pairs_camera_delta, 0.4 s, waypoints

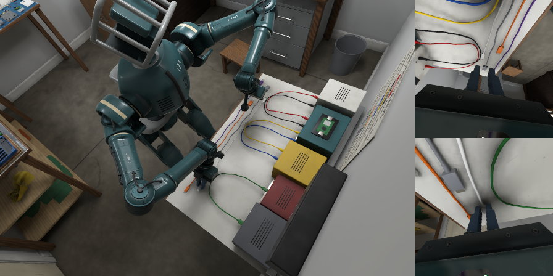R -27 198 1005, -13 77 63, 80 46 -40, 11. L 220 -192 1054, 40 8 91, -81 -43 40, 19. Base. Camera 982, -15 -48 -86

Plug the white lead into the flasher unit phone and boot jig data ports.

R: position x=-46 y=+53 z=-35 rotation rx=+0.0 ry=+0.0 rz=+0.1 grip=-11 | L: position x=+11 y=+34 z=+59 rotation rx=+0.1 ry=+0.2 rz=+0.5 | base forward=+0 left=+0 turn_left=+0.0
